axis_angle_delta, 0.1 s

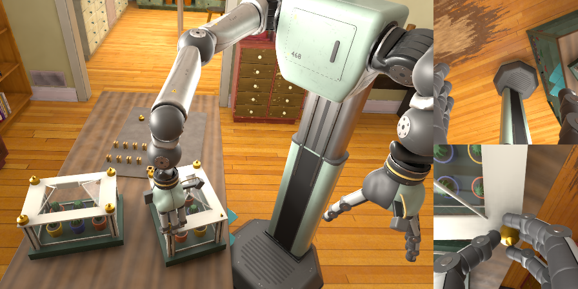R 646 -3 168, 2 6 -100, 25 97 6, 20, tips 0 -15 143, 23 6 143, 0 23 148, -23 6 143. L 448 383 378, -1 0 -100, 40 -92 0, 126, tips 0 76 145, 23 -74 147, 0 -74 147, -23 -74 147. Base. Camera 931 440 847, -56 -56 -61, -74 67 6

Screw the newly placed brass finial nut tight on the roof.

right position: 0.1 0.1 0.0; rotation: -0.07 0.02 1.00 7.3; gripper: 0.5; thumb: 0.0 1.2 -0.5; index: 0.0 -0.1 0.0; middle: 0.0 -2.0 -0.6; ring: 0.0 0.0 0.0
left position: 0.0 0.0 0.0; rotation: 0.77 0.62 0.11 0.1
base: 0.0 0.0 0.0
